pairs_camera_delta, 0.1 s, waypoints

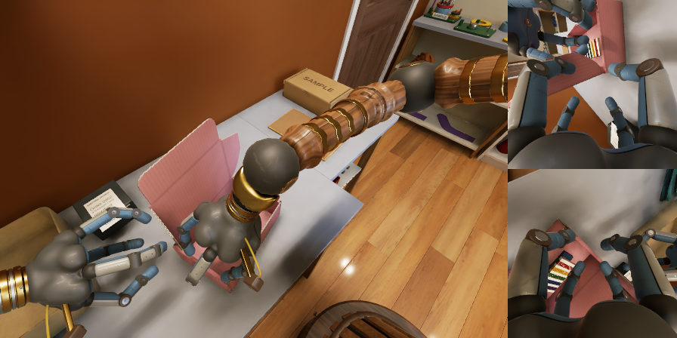R -103 192 495, -46 69 56, -83 -56 2, 72, tips 0 -56 183, 35 0 179, 0 35 178, -34 0 179. L -226 161 487, 67 -8 74, 16 99 -4, 88, tips 0 53 179, 55 0 179, 0 -54 179, -54 0 179. Base. Camera 623, -1 -64 -77

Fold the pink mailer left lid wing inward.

R: position x=+6 y=+2 z=-6 rotation rx=-0.1 ry=+0.2 rz=+0.3 grip=+34 thumb thumb_x=+0 thumb_y=-20 thumb_z=-3 index index_x=+13 index_y=+0 index_z=+0 middle middle_x=+0 middle_y=+19 middle_z=+0 ring ring_x=-14 ring_y=+0 ring_z=+0 | L: position x=-3 y=+4 z=-6 rotation rx=+0.1 ry=-0.3 rz=-0.3 grip=-14 thumb thumb_x=+0 thumb_y=-8 thumb_z=+0 index index_x=-9 index_y=+0 index_z=+0 middle middle_x=+0 middle_y=+9 middle_z=+0 ring ring_x=+9 ring_y=+0 ring_z=+0 | base forward=+0 left=+0 turn_left=+0.0
